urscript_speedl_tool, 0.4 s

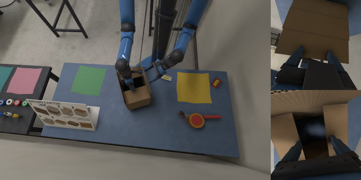R -77 849 356, 15 99 -8, 27 -12 -96, 93. L 37 801 394, -73 64 -21, 28 0 -96, 81. Base. Camera 1067, -6 94 34, 100 6 0

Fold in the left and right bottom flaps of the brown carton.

speedl(in_tool([-0.004, -0.007, 0.028, 0.20, 0.01, 0.03]), a=5) # right
rq_move(1) # right
speedl(in_tool([0.000, 0.000, 0.000, 0.00, 0.00, 0.00]), a=5) # left
rq_move(36) # left
set_base([0.000, 0.000, 0.000])
